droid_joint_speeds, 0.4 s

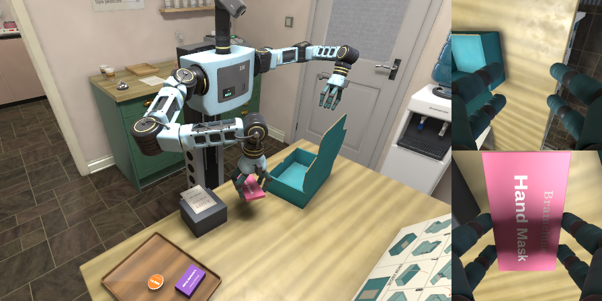R joints 60 62 -59 111 78 -99 -18, 442 -274 116, -1 0 -100, 46 89 -1, 59, tips 19 -38 131, 19 38 131, -19 38 131, -19 -38 131. L joints 87 83 -77 111 115 -87 -61, 412 295 215, 0 -42 -91, 0 91 -42, 43, tips 18 30 131, 19 -30 131, -19 -30 130, -19 30 131. Torso joints 734. Base. Camera 812 -763 663, -58 60 -55, 72 70 -1

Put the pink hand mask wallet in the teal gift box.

[0.21, -0.91, -0.20, -0.39, -0.19, -0.17, -0.14, 0.60, 0.000, 0.000, 0.000, 0.000, 0.000, 0.000, 0.000, 0.000, 0.000, 0.000, 0.000, 0.000, 0.00, 0.00, 0.00, 0.00, 0.00, 0.00, 0.00, 0.61, 0.000, 0.000, 0.000, 0.000, 0.000, 0.000, 0.000, 0.000, 0.000, 0.000, 0.000, 0.000, 0.000, 0.000, 0.000, 0.000]
